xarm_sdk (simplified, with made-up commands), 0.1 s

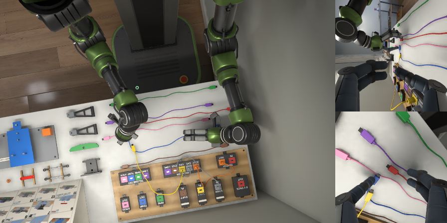R 400 -148 27, -7 7 -99, -69 72 10, 68, tips 0 -44 144, 12 42 144, -12 42 144. L 465 43 115, -16 -96 -25, 9 24 -97, 13, tips 0 16 130, 12 -15 131, -12 -14 130. Base. Camera 461 -22 1401, -7 2 -100, 18 98 0
right.set_servo_cartesian([399.8, -148.4, 26.9, 174.1, -0.1, -136.1])
right.set_gripper_position(461)
right.move_thumb(0.0, -43.7, 143.6)
right.move_index(11.5, 41.9, 144.4)
right.move_middle(-11.5, 41.7, 144.5)
left.set_servo_cartesian([464.6, 43.2, 115.3, -104.5, 2.6, 170.1])
left.set_gripper_position(90)
left.move_thumb(0.0, 15.8, 129.6)
left.move_index(11.5, -15.0, 130.7)
left.move_middle(-11.5, -14.4, 130.1)
base.move(0.0, 0.0, 0.0)

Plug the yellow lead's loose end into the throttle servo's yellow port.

right.set_servo_cartesian([408.1, -146.6, 36.4, 174.7, -0.2, -140.6])
right.set_gripper_position(308)
right.move_thumb(0.0, -32.5, 129.2)
right.move_index(11.5, 29.9, 130.4)
right.move_middle(-11.5, 30.8, 130.3)
left.set_servo_cartesian([465.0, 43.2, 115.2, -104.5, 2.6, 170.1])
left.set_gripper_position(93)
left.move_thumb(0.0, 16.3, 129.6)
left.move_index(11.5, -15.3, 130.5)
left.move_middle(-11.5, -14.6, 130.2)
